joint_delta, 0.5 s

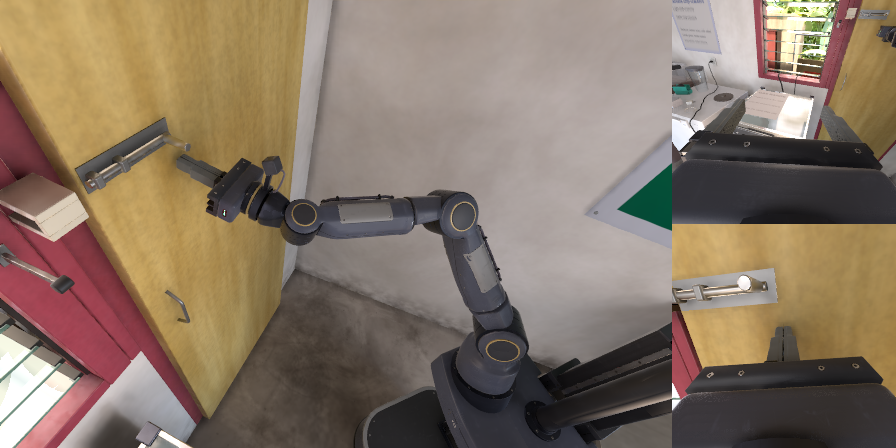R joints 41 31 39 61 32 -34 106, 669 -594 1370, 75 -63 20, -65 -76 0, 0. L joints 56 -32 -3 141 78 79 53, 314 256 1213, 88 -46 -7, -47 -88 -3, 110. Torso joints 538. Camera 660 -103 1755, -38 -57 -73, -91 38 17

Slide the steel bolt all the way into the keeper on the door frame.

R499436494516588519442505
